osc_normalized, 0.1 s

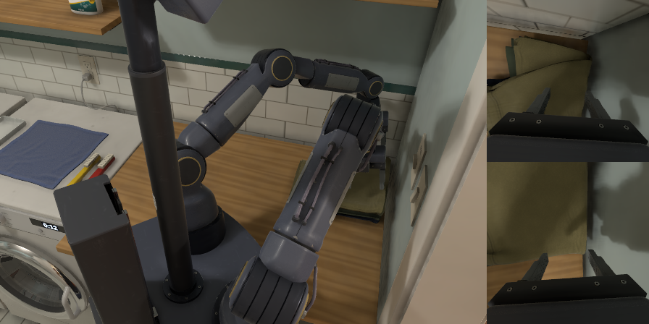R 554 55 125, 14 -15 -98, 67 -71 21, 78. L 683 177 125, 14 -15 -98, 67 -71 20, 68. Base. Camera -169 -532 927, 38 67 -64, 87 -49 -1

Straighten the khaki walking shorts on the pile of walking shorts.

[0.000, 0.000, 0.000, 0.000, 0.000, 0.000, -0.42, 0.000, 0.000, 0.000, 0.000, 0.000, 0.000, -0.43, 0.000, 0.000, 0.000]
